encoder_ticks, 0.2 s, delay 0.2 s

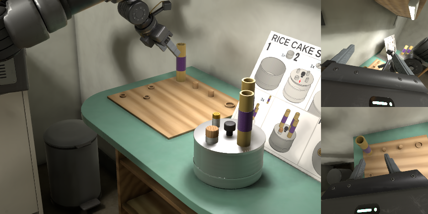R joints 108 -3 -112 98 -58 -26 -10, 594 62 147, 62 22 -75, 34 -94 0, 56. L joints 54 56 -27 137 -44 -25 -82, 539 192 361, 75 -65 -7, -66 -75 -3, 110. Torso joints 694. Camera 55 -1461 734, 28 85 -44, 95 -32 -1
3282,2018,770,3167,1391,1755,1934,56,2657,2687,1741,3603,1548,1762,1119,110,694

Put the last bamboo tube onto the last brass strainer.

3240,1972,760,3068,1445,1764,1844,56,2657,2687,1741,3603,1549,1763,1119,110,694
